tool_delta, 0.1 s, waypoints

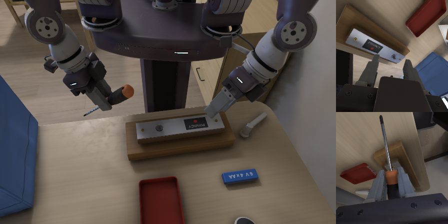R -152 436 374, 37 92 -8, 13 4 99, 26. L 132 405 332, -45 89 -8, -67 -39 -63, 53. Base. Camera 621, 2 79 62, 100 -2 0

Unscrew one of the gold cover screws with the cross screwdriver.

R397444531502477494474 L469593483486490577500 B501499499
